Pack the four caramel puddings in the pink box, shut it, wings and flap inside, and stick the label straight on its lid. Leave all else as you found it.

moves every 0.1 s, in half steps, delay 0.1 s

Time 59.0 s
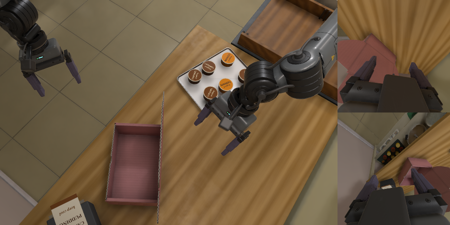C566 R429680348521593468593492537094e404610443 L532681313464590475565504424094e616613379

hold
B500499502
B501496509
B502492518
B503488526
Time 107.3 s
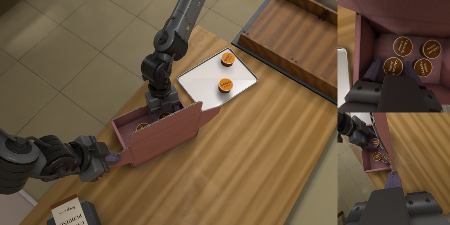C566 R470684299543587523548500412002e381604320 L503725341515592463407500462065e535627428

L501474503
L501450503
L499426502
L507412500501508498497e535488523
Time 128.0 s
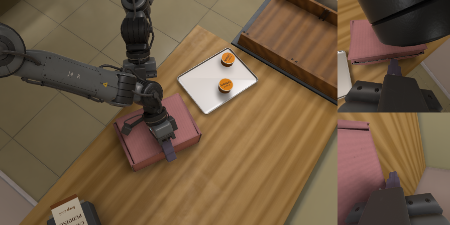C566 R507707304533571437532429437000e419610328 L485704350508579439401500487000e515632461

R494430461518518502540 L506458487507504500500
R490424453523522501540e460496484 L507462474516508501500
R485422450524522499532 L517484456522512502500
R476422449524518499500 L521510449527512503500
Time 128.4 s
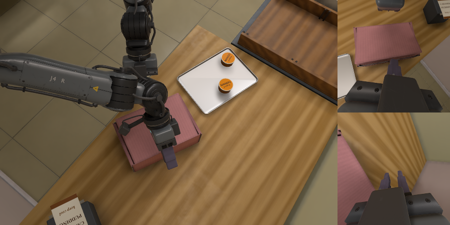C566 R506691296524580444522440423038e410609324 L486696346505583445400500491000e516633456

R452432452522510495500 L515532462523510501500
R435442458518500490500 L507542478516508501500
R420458469514488485500 L503542492
R414472478509480482500 L501538498
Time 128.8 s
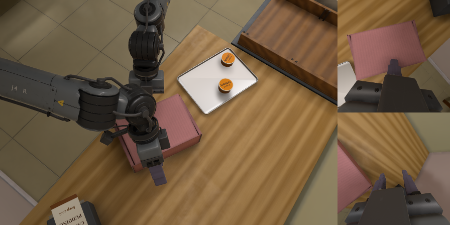C566 R496678287524586455516451415048e399611324 L489701339501590457400500497000e512634448

R405484484504478483500 L499530502
R403492487499478483500 L499522502
R404506493494480484500
R403516495487486487500 L500502500
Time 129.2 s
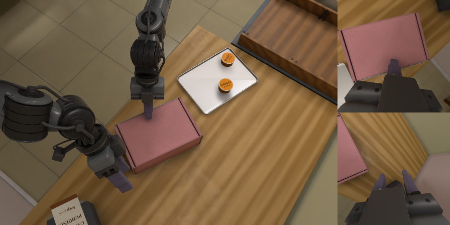C566 R473674283543582463524450417048e365602325 L489708339501591458400500498000e511634446

R407528500479492491500 L501488498500504500500
R412538503473498494500 L503474495500508500500
R421546508469502497500 L510458492500516500500
R426548507465506499500 L516452486500524500500
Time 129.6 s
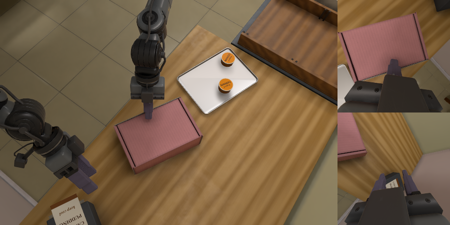C566 R456680283550574455525438426048e351598331 L489705338500591458400500501000e511634447

R429548506464510500500 L526460481500528500500
R432548509466512502500 L533474478500532500500
R432550509466510502500 L536484481500532500500
R434548507467510500500 L536486481500532500500
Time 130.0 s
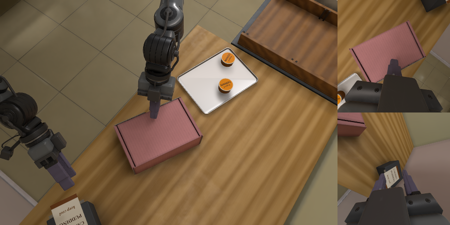C566 R440690285546560435522421442048e347602340 L495697335491591459402500522000e511634446

R445546500469510499500 L537486483500534500500
R462542489474508500500 L536484481500534500500
R487532480486504500500 L538486482502534501500
R505520474494502501500 L536486481502534501500
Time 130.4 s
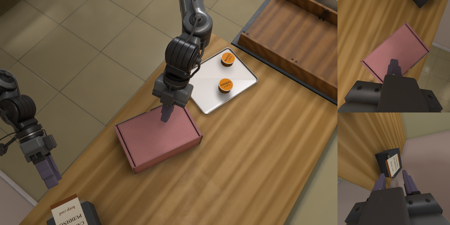C566 R428700285542544421519410460048e352612349 L503694331481591462411500545000e510634438

R509508479 L536486481500532500500
L536486485500530500500
L525490490500526500500
L517492492500518500500
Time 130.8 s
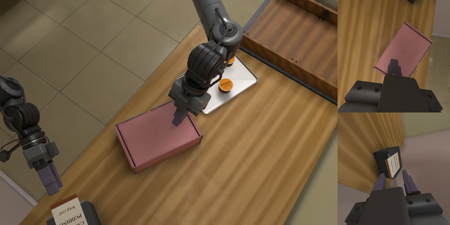C566 R429703281541542419519409462048e355615349 L512690327472591468426500567000e514631423

L509496497
L504500498500502500500
hold
L500500500
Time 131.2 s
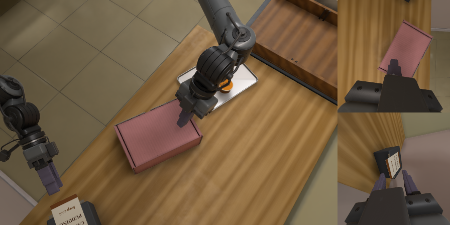C566 R429703281541542419519409462048e355615349 L513690326470590470430500572000e516631421

R501502498
R505506489
R511510479
R516512472
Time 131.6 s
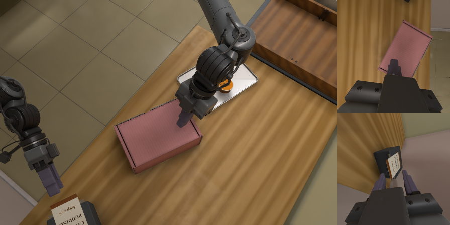C566 R429704280541542419519409462048e356615349 L513690326470591470430500572000e516631421

R516514472
R515514474
R512512477
R506508487
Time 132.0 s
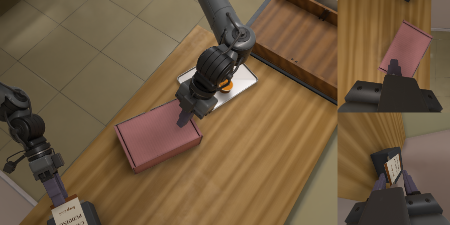C566 R433707273541542419519409462048e363618347 L513690326470591470430500571000e516631421

hold
hold
R500500500500500500460
R500500500500500500460
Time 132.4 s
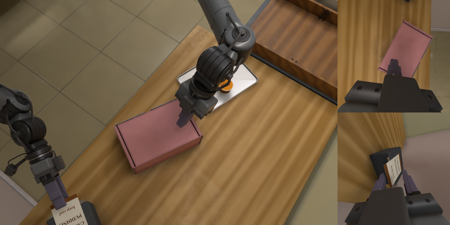C566 R433707273541542419519409462048e363618347 L513690326470591470430500571000e516631421

R500500500500500500460
R500500500500500500460
R500500500500500500472
hold
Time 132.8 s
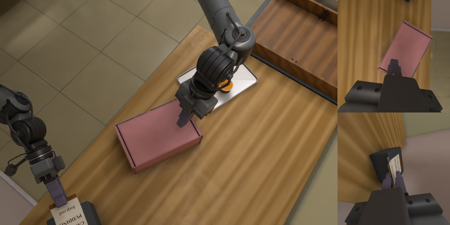C566 R433707273541542419519409462007e363618347 L513690326470591470430500571000e516631421

hold
hold
R500496500
R501484498e489488488
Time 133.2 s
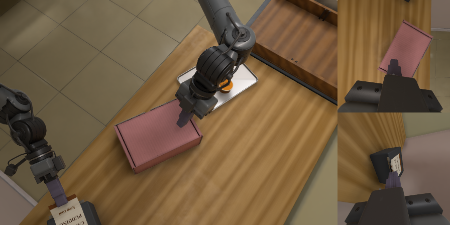C566 R433707273541542419519409462000e363618347 L513690326470591470430500572000e516631421

R502470497
R501458498
R500450504
R502438511
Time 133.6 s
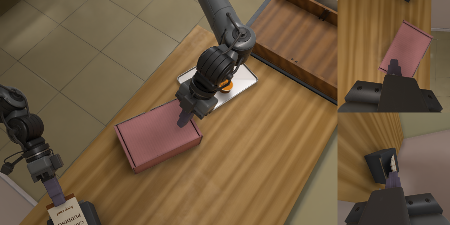C566 R433700273541543419519410462000e359615345 L513690326470590470430500571000e515631421

R513430520
R540446541498498496500
R568466556
R584478566498500496500
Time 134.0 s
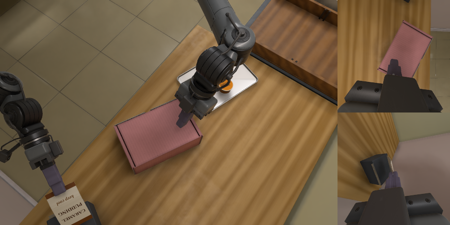C566 R439687279542541419519409463000e353610344 L513690326470590470430500572000e515631421

R582480565495500497500e543538518
R580484568497498498500
R579488570
R575494575500496500500
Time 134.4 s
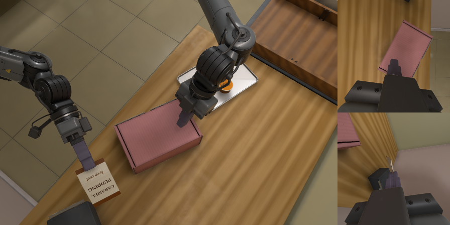C566 R459683296543539419517408465000e364620350 L513690326470591470430500572000e515631421

R572496580499496502500
R570502579e560536536
R570508579502500501500
R571512575
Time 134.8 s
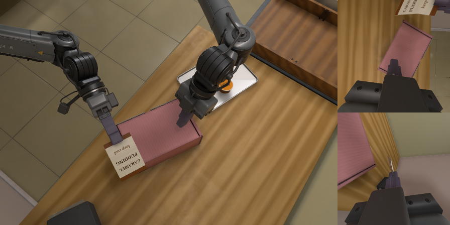C566 R475683313545540420519408465000e376628358 L513690326470591470430500572000e516631421

R569516573503502502500
R567518570503504502500
R562518562502506501500
R546514547
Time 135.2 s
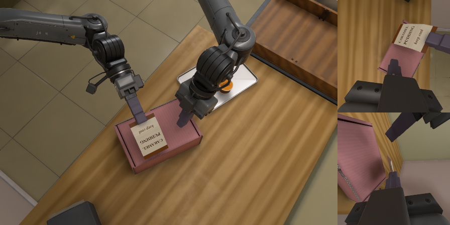C566 R490687328542542419519409463000e393633371 L513690326470591470430500572000e516631421

R530508531502502501500
R513504513502502501500
R504502505
hold
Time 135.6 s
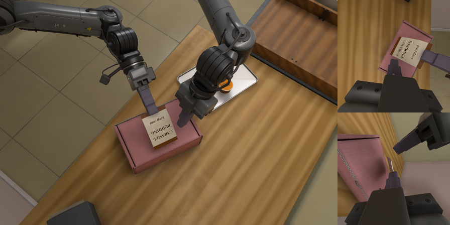C566 R494688332540542419519409462000e398634375 L513690326470591470430500572000e516631421

hold
R501514498e506500494
R501528498
R499534502
